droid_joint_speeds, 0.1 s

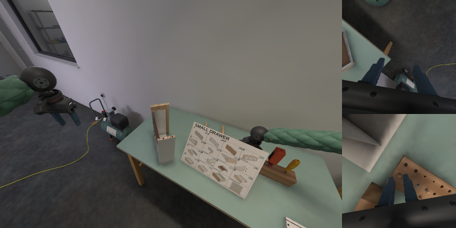R joints 88 73 -122 108 -103 58 -66, 619 -513 72, 0 0 -100, 97 25 0, 19. L joints 38 78 -26 127 90 -105 43, 560 465 424, 0 0 -100, 1 100 0, 62. Torso joints 831. Base. Camera 147 0 802, 78 0 -62, 0 -100 0

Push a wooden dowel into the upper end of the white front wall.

[-0.03, -0.02, 0.00, -0.02, -0.01, -0.03, 0.01, 0.83, 0.00, 0.00, 0.00, 0.00, 0.00, 0.00, 0.00, 0.44, -0.001, 0.000, 0.000, 0.00]
